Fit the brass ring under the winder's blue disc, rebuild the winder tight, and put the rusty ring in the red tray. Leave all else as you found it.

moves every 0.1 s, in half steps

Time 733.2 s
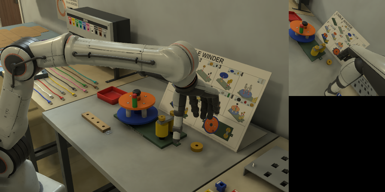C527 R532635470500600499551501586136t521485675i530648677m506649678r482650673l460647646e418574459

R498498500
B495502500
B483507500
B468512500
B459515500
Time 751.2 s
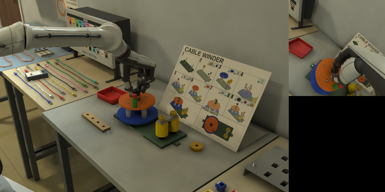C527 R489640547502600502568497573030t521540677i534590679m509591678r486557594l470555585e382569461

Rt500504500i500499500m500495500
Rt500499500m500494500
Rt500504499i500495499m500498499r500500499l500500499
Rt501511497i499491497m500496497r500500496l501500496
R498500498500496500500t501517495i499489497m500494496
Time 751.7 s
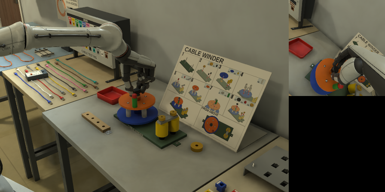C527 R489640547502600502568497573026t521542677i534588679m509588678r486557593l470555584e382569461

R498498498500482500500t501515496r500500496l501501496
R500498498500466500500t501512497i499492498m500495498r500500496l501501496
R500498500500452500500i498492498r500500496
R500498500500444502500t502514497i498491498m499494498r500501496l501501497
R500496498502438502500t502516496i498490497m499492497r500501496l500501497
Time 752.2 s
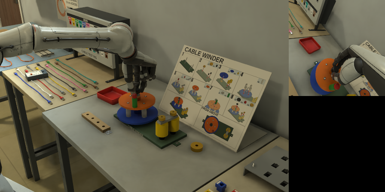C527 R489640547501600502539498592024t521543676i534588679m509588677r486557586l470557578e389571463

R500498498502432502500r499501496l500501497
R502498498500428502500r499501496l500501497
R502498500500424502500r499501497l500501497
R500498500500426502500
R500498500500436502500r500502498l500501498
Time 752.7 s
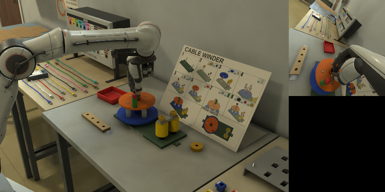C527 R489640547501600503472498596023t521543676i534587678m508587677r486558581l469559573e409579471

R500498500498454502500
R500494500499476504500
R500492498m500494498r499502499
hold
R498496500
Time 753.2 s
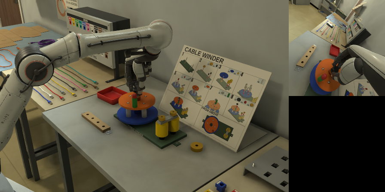C527 R489639547498600502452497588023t522543676i535588678m508588678r485561579l469559572e417585475

hold
hold
R498470502
R500446512500502498500
R501450538500506498500
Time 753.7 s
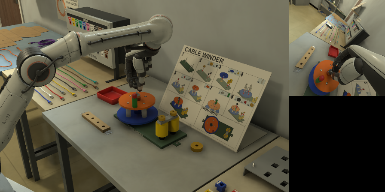C527 R490634548499600502453498588023t522543676i535587678m509588678r485561579l469559572e418586476

R503474566498508500500
R506506586498510500500
R508534596500514498500
R508552596500514498500
R505560590502512498500
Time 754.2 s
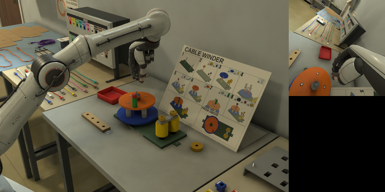C527 R491635568499600500461499592023t522543676i535587678m509588678r485561579l469559572e425597488

R506568586501512496500
R507572580501512496500
R507584562502510498500
R506594542
R503588522504504497500
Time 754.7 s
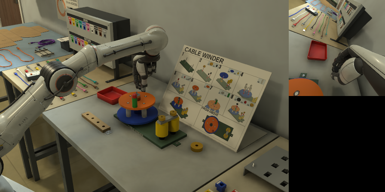C527 R493659589499600499470501595023t522543676i535587678m509588678r485561579l469559572e427606497

R499570506
R498542498
R500526498
Ri497489496
R500502498
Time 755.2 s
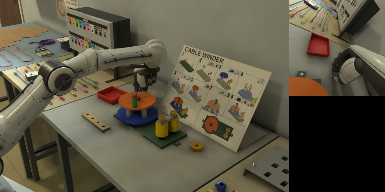C527 R493670590500600500471500596023t521543676i534587678m509588678r485561579l469559572e426604496

hold
hold
R498500498500498500500t501508498i499495499m500497499
Rt500499500i501500500m500499500
Ri500501500m500501500
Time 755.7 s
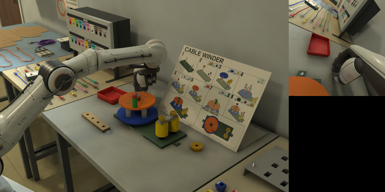C527 R493670590500600500471500596025t521542676i534588678m508588678r485561579l469559572e426604496

Rt500499500i500502500m500502500
Rt500498500i499502500m500503500
R500496500t500497500i500503500m500503500
R500472500t500495500i500506500m500506500r500498505l501498504
R498442498l500498504
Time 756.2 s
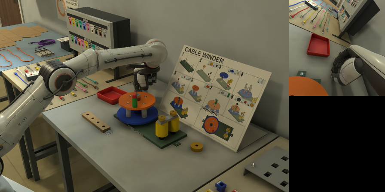C527 R493669590500600500471500596033t521538676i534592678m508592678r485560580l469559573e426605496

R497412490t500499500i500503500m500503500r500497510l501497508
R497400480l500499505
R496404456500498500500r500500505l501499503
R492418430500496500500r500500503l501500502
R490434413500494500500r500500503l501500502
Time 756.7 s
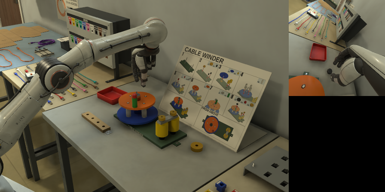C527 R493645581501600501469500595037t521537676i534596678m508595678r486558590l469556580e424599491

R488444403498494502500r500500503l501500502
R490448400498494502500r500500502l500500503
R490450400498492502500
R488458405496492501500
R490476415496494501500l501499501
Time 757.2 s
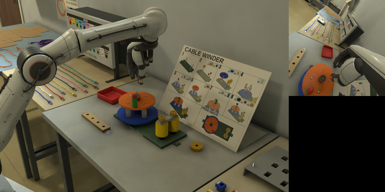C527 R490631555501600501463499593037t521537676i534596678m508595678r486558593l469556584e417586478

R491516439
R495558464496498503500
R498574486
R499564494
R498542498
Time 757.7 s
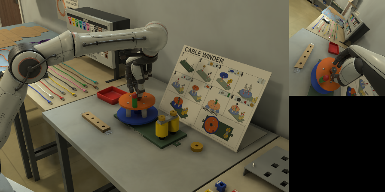C527 R489642547500600500461500592037t521537676i534596678m508595678r486557593l470555585e413582473

R498524498
hold
R498500498
hold
hold
R498500498502498500500t500505500i500494500m500495500
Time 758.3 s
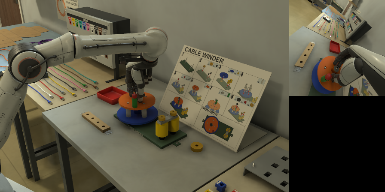C527 R489647546500600500461500592037t521537676i534595678m508595678r486557593l470555585e413582473

hold
R498500498500500500500i500494500m500495500
Rt500505500i500494500m501495500
Ri500494500m501495500
Rt500504500i500493500m500499500
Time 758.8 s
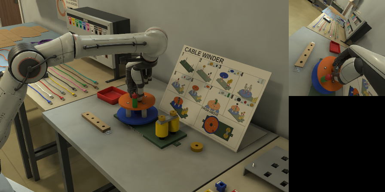C527 R489647546500600500461500592023t521543677i534586679m509588678r486557593l470555585e413582473

R500500498t500501499i499498499m500499499
Rt501510498i499495498m499495498r500500499l500501498
Rt502519494i498491496m499490496r500500496l501500496
Rt502525492i498487495m499488495l501501496
Rr500500496l501501496
R498496498i497486496r500500496l501501496
